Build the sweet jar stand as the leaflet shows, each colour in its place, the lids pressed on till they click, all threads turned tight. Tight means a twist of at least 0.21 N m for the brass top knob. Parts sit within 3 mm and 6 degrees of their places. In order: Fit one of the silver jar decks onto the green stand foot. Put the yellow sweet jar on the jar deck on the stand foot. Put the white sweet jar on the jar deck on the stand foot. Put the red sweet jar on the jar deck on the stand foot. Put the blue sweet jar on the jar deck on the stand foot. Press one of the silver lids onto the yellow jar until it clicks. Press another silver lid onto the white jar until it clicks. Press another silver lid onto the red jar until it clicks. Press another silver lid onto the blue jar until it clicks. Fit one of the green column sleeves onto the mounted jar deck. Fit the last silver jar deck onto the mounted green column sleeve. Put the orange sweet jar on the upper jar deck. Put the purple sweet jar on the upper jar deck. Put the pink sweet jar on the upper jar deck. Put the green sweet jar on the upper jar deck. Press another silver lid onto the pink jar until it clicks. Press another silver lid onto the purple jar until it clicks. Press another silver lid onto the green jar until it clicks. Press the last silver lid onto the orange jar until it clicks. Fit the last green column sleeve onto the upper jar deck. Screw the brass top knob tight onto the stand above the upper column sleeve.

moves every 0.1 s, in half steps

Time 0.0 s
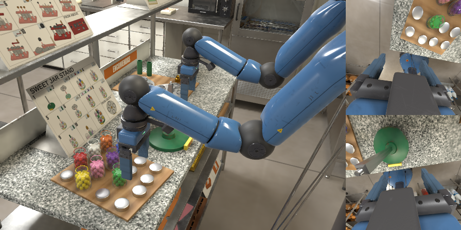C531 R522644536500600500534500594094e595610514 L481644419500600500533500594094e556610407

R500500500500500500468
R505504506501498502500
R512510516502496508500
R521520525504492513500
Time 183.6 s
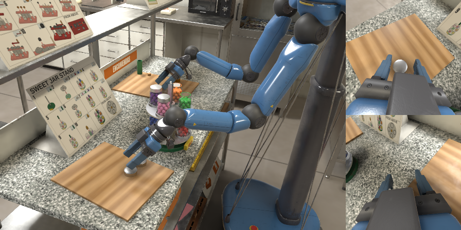C531 R491672617433564464452500588062e608656631 L468680470430569479472500596061e584650507

L491498488 B496493500
L493500487 B497494500
L495500489 B498494500
L494500491 B498495500
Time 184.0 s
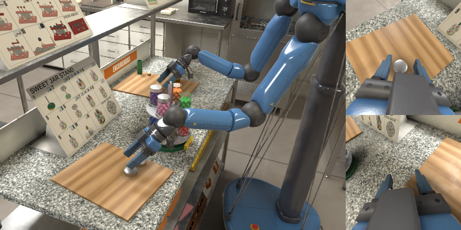C531 R493672620433564464452500588062e609656633 L468680470430569479472500596061e584649509

L495498495 B498497500
L497498497 B499498500
hold
L500500498 B499499500
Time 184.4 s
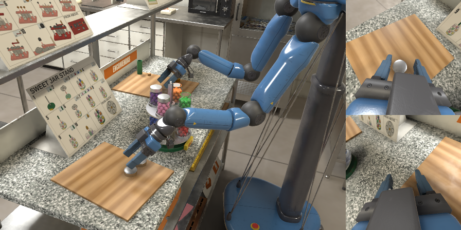C531 R494672621433564464452500588062e610656634 L467680470430568479472500596061e584648509

hold
hold
hold
hold
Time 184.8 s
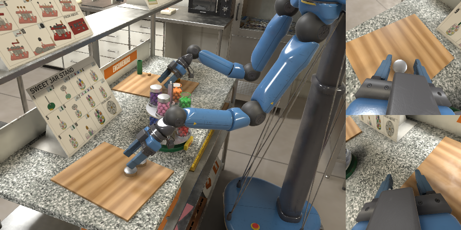C531 R494672621433564464452500588062e610656634 L468680470430568479472500596061e584648509

L502508498
L503516495
L503516495
L503512495
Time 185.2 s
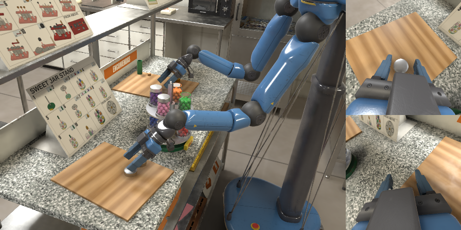C531 R494672621433564464452500588062e610656634 L468683470430569479472500596061e584648509

L502506498
hold
hold
hold
L500514500
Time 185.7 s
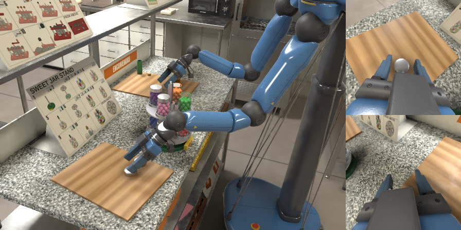C531 R494672621433564464452500588062e610656634 L468684469430568479472500596061e584648509

L502528500500498502500
L502530500
L500524500
L500512500
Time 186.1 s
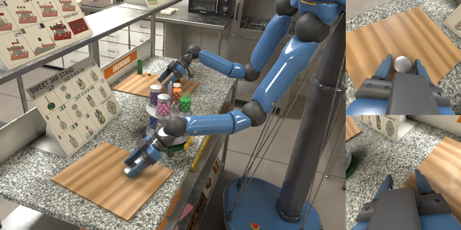C531 R494672621433564464452500588062e610656634 L468690469430568479471500596061e585649509

hold
hold
L500500500500500500460
L500500500500500500460
